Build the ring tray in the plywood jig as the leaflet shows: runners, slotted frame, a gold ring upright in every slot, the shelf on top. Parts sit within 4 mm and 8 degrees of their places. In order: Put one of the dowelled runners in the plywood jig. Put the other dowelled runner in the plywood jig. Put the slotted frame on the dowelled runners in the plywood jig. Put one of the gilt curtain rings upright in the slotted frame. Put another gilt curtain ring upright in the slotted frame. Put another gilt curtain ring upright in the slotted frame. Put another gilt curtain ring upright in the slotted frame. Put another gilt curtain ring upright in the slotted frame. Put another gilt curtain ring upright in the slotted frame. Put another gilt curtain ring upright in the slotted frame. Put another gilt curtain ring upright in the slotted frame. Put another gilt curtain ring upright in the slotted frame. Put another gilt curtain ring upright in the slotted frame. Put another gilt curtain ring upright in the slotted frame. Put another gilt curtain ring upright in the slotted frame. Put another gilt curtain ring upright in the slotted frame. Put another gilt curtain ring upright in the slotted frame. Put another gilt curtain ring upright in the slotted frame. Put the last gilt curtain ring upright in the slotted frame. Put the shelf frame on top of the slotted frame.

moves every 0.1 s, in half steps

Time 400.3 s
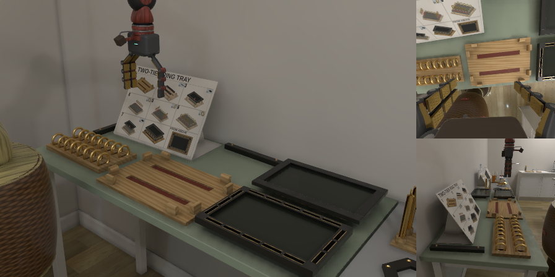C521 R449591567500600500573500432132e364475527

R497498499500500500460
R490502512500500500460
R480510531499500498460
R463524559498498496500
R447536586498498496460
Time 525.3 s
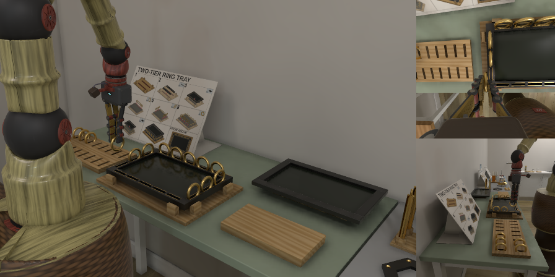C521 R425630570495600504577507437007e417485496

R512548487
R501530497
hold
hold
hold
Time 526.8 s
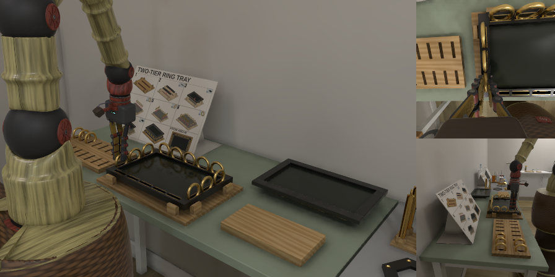C521 R427643569496600503577505437010e419491504

hold
hold
hold
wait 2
R498474496
R496450502
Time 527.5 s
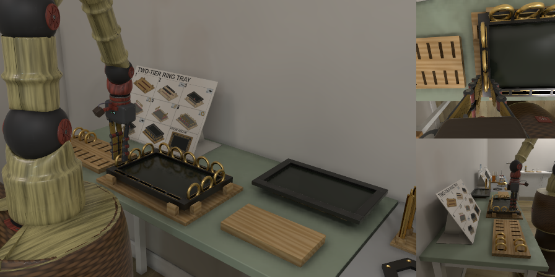C521 R427642569496600503577505437019e419490503

R481440528
R461450556500500500505
R441472586
R431492603
R428502609
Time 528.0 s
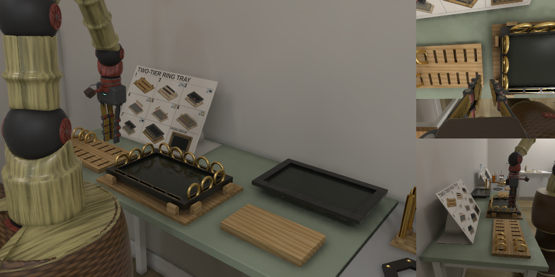C521 R416633585496600503577505437023e414490508

R428500609
R428498604
R428498604
R428500604
R429502606
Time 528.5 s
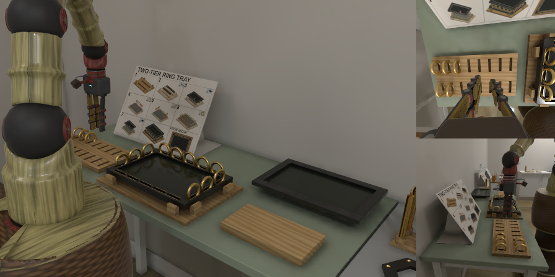C521 R398634613496600502577504437024e406502527

R430506605
R437512595
R456526563
R481536528
R496526505
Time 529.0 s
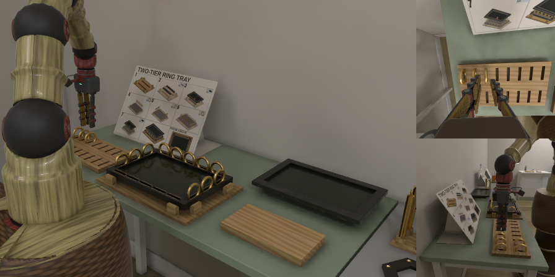C521 R384639633496600502577504437024e399516541

hold
hold
hold
R499510498
R499522498
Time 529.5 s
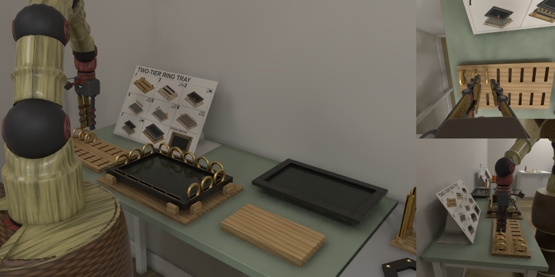C521 R384642634496600503577505437024e399517542

R501532497
R501532497502500499492
R500526496
R500518496
R500508496
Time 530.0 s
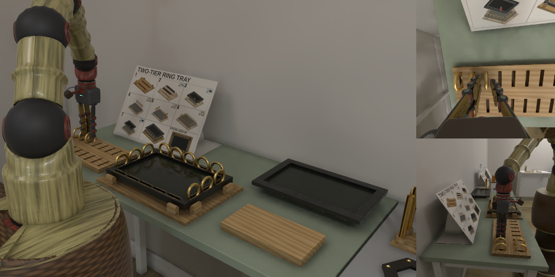C521 R384650634496600504577505437024e399521544

hold
hold
R501496497500500500484
hold
hold
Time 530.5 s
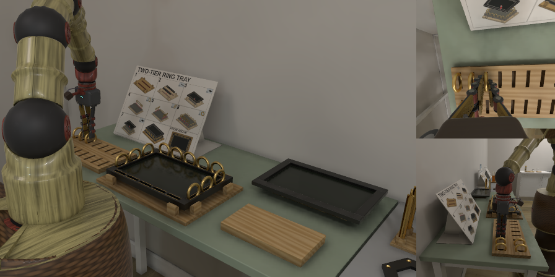C521 R384650633496600503577505437007e399521544

hold
hold
hold
hold
hold
R501472497
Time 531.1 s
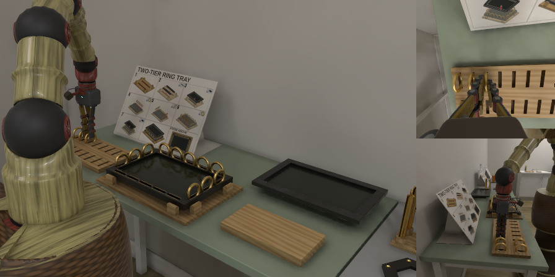C521 R384650633496600503577505437007e399521544

R500442496500504500500
R504402494500516500500
R510386484500530500500
R534402456500538500500
R558438421498540501500
